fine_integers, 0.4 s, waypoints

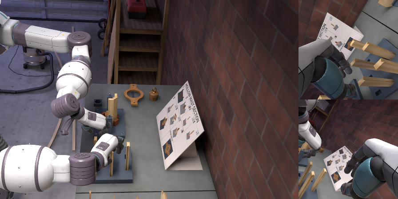R 737 -476 343, 21 46 -87, 38 78 50, 26, tips 21 35 153, 30 81 155, 6 81 154. L 639 -231 236, -6 47 -88, -99 -11 0, 27, tips 21 -34 153, 29 -82 154, 6 -81 155. Base. Camera 821 -1391 1273, 3 81 -59, 100 2 8
73671,-47643,34333,6494,28645,7729,2608,2129,3473,15297,2963,8138,15465,598,8104,15404,63852,-23128,23598,-20610,18482,5237,2664,2144,-3441,15273,2934,-8152,15445,612,-8137,15465,0,0,0

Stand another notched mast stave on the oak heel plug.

73658,-47568,34397,6489,28642,7725,2607,2177,3495,15275,2959,8160,15470,600,8060,15420,63801,-23109,17779,-20631,18477,5172,2677,2142,-3407,15275,2932,-8204,15401,613,-8130,15460,1,-1,-1
